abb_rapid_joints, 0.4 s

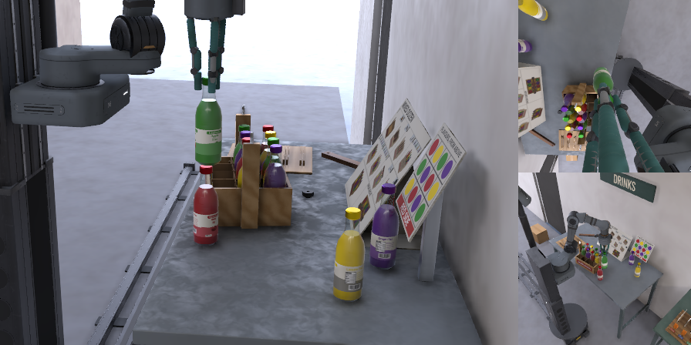R joints -19 64 4 106 -24 82 -35, 412 -153 371, 0 0 -100, -56 -83 0, 29. Torso joints 821. Base. Camera 660 -1590 660, -9 95 -31, 99 11 3
MoveAbsJ [-19.0,64.0,4.4,105.9,-23.8,82.5,-34.8], vmax, fine, tool0;
g_MoveTo 28.8;
Set_torso [821.0];
Set_base [0.0,0.0,0.0];

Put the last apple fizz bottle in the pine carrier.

MoveAbsJ [-31.5,59.7,-3.1,109.5,-25.4,87.8,-20.1], vmax, fine, tool0;
g_MoveTo 0.2;
